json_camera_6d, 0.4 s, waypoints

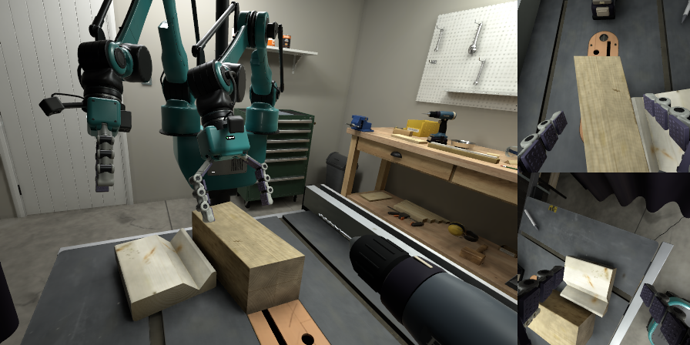R -287 31 480, 7 99 -12, -54 14 83, 116. L -33 74 476, 24 97 -8, -79 15 -60, 116. Camera 358, 7 -94 -34
{"right": {"position": [-0.287, 0.031, 0.480], "rotation": [-0.837, -0.001, -0.547, -0.542, 0.138, 0.829], "gripper": 0.116}, "left": {"position": [-0.033, 0.074, 0.476], "rotation": [0.570, -0.205, -0.796, -0.785, 0.151, -0.601], "gripper": 0.116}}

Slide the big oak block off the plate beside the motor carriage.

{"right": {"position": [-0.287, 0.031, 0.480], "rotation": [-0.837, -0.001, -0.547, -0.542, 0.137, 0.829], "gripper": 0.116}, "left": {"position": [-0.035, 0.143, 0.495], "rotation": [0.570, -0.205, -0.796, -0.785, 0.151, -0.601], "gripper": 0.116}}
